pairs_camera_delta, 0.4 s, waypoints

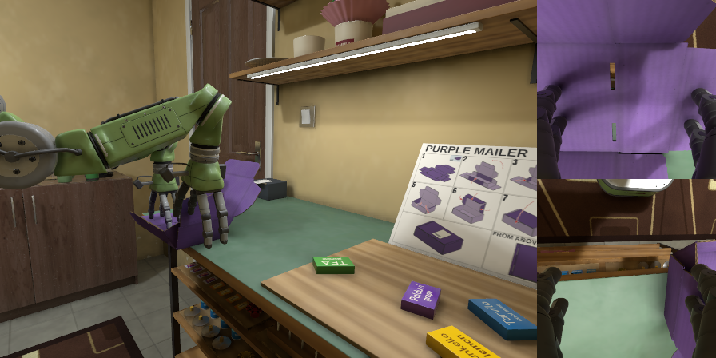R -154 100 669, -14 94 31, -64 -33 69, 126, tips 19 -74 147, 18 74 147, -18 73 147, -18 -74 147. L -326 127 958, -1 99 16, -65 -13 75, 126, tips 19 74 147, 18 -74 147, -18 -74 147, -18 73 146. Base. Camera 1136, 1 -99 -16

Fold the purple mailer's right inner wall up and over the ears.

R: position x=-9 y=-6 z=+11 rotation rx=-1.2 ry=+0.2 rz=-1.3 index index_x=+0 index_y=+0 index_z=+0 middle middle_x=+0 middle_y=+4 middle_z=-1 ring ring_x=+0 ring_y=+0 ring_z=+0 | L: position x=-1 y=+3 z=+0 rotation rx=-0.1 ry=+0.0 rz=+0.3 thumb thumb_x=-1 thumb_y=+0 thumb_z=+0 index index_x=+0 index_y=+1 index_z=+0 middle middle_x=+0 middle_y=+2 middle_z=+1 ring ring_x=+0 ring_y=+0 ring_z=+1 | base forward=+0 left=+0 turn_left=+0.0
